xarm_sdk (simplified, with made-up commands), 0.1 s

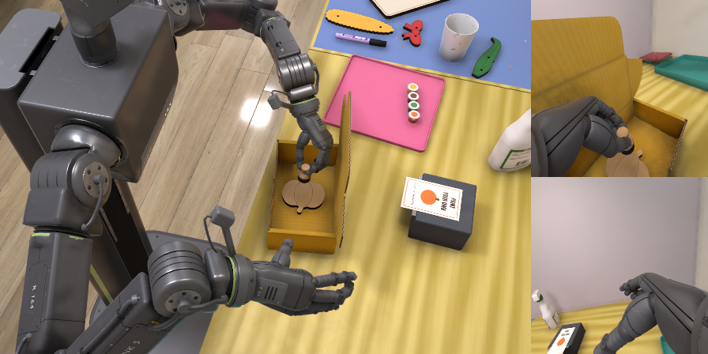R 474 -278 410, 37 74 -56, 91 -40 9, 81, tips 13 -10 103, 18 89 104, 3 90 105, -11 90 102, -24 88 86. L 410 68 138, -18 -46 -87, -93 36 1, 9, tips 13 -28 104, 17 -50 106, 3 -49 105, -11 -43 102, -24 -45 92. Base. Camera 479 -613 1091, -13 55 -82, 98 22 0
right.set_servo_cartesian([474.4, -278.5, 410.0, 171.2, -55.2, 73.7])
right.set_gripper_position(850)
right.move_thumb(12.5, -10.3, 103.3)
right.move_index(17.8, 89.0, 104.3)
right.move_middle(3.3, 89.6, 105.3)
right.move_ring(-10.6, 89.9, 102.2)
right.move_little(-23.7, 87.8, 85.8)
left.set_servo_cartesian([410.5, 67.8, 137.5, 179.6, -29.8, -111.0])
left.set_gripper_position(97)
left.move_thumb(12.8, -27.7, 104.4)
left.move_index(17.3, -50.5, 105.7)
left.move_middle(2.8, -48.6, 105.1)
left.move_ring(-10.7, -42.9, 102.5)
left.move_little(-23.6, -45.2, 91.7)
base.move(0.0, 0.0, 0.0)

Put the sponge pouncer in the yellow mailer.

right.set_servo_cartesian([474.4, -278.9, 409.9, 171.1, -55.2, 73.9])
left.set_servo_cartesian([421.3, 3.4, 130.9, 180.3, -29.9, -108.4])
left.set_gripper_position(0)
left.move_thumb(13.8, -39.7, 100.6)
left.move_index(16.9, -41.7, 102.8)
left.move_middle(3.1, -45.0, 103.5)
